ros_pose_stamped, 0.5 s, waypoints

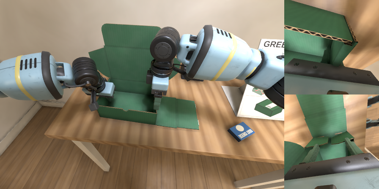R 502 -55 950, 0 1 -100, -99 14 0, 84. L 555 163 879, 32 -6 -95, 15 99 -1, 12. Base. Head 1 47. Camera 190 1 1302, 68 1 -73, 1 -100 0
right_pose: {position: {x: 0.5023, y: -0.0548, z: 0.9503}, orientation: {x: -0.657, y: 0.754, z: 0.004, w: 0.004}}
right_gripper: {position: 0.0838}
left_pose: {position: {x: 0.5551, y: 0.1632, z: 0.8794}, orientation: {x: 0.076, y: 0.983, z: -0.016, w: 0.164}}
left_gripper: {position: 0.0121}
base: {forward: 0.0000, left: 0.0000, turn_left: 0.000}
head: {pan: 0.010, tilt: 0.828}

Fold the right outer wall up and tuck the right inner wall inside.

right_pose: {position: {x: 0.4993, y: -0.1219, z: 0.9688}, orientation: {x: -0.463, y: 0.886, z: -0.003, w: 0.000}}
right_gripper: {position: 0.0414}
left_pose: {position: {x: 0.5620, y: 0.1643, z: 0.8756}, orientation: {x: 0.077, y: 0.982, z: -0.011, w: 0.172}}
left_gripper: {position: 0.0001}
base: {forward: 0.0003, left: -0.0002, turn_left: -0.001}
head: {pan: 0.012, tilt: 0.829}
